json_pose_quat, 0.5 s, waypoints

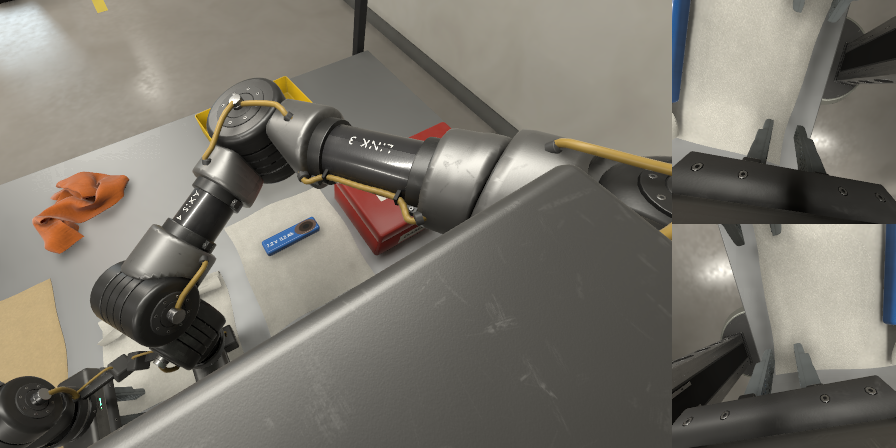R 261 123 30, -2 14 -99, 100 -2 -2, 28. L 266 268 29, -3 -14 -99, -100 1 3, 30. Base. Head -31 61. Camera 106 -34 642, 41 -25 -87, -52 -86 0
{"right": {"position": [0.261, 0.123, 0.030], "rotation": [0.058, -0.711, -0.699, -0.043], "gripper": 0.028}, "left": {"position": [0.266, 0.268, 0.029], "rotation": [0.060, 0.702, -0.709, 0.041], "gripper": 0.030}, "base": [0.000, 0.000, 0.000], "head": [-0.543, 1.065]}

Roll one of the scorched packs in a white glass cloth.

{"right": {"position": [0.255, 0.132, 0.015], "rotation": [0.036, -0.734, -0.675, -0.067]}, "left": {"position": [0.271, 0.275, 0.014], "rotation": [0.039, 0.681, -0.729, 0.060], "gripper": 0.027}}
